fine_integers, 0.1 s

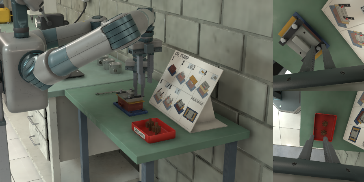R 480 -302 243, 0 0 -100, 100 0 0, 30. L 578 -30 91, -1 1 -100, 82 -57 -1, 21. Camera -249 -1834 756, 39 87 -31, 91 -41 0
48023,-30215,24338,22180,22196,29,2985,57846,-3022,9108,-27726,-14583,74,2097

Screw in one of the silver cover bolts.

48034,-30216,24342,22173,22191,14,2985,57898,-2947,9149,-25871,-17776,11,2097
